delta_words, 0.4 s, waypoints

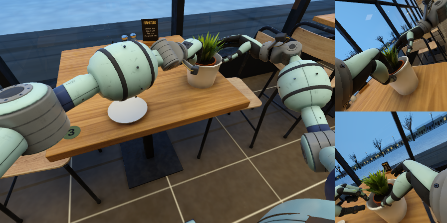R 211 299 639, -92 39 5, -4 -21 98, 89, tips 15 -5 124, 21 99 125, 4 99 125, -12 99 122. L 108 319 581, 29 84 46, -45 54 -71, 6, tips 15 -32 124, 16 -61 125, 6 -44 74, -10 -40 66. Camera 441, 0 70 71, 100 0 0

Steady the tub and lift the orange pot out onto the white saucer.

R away 1 open 1t500500500m500501500r500500500 L right 2 down 16 away 4 tipaway 0 close 5t500495500i501504500m500500501r499500500
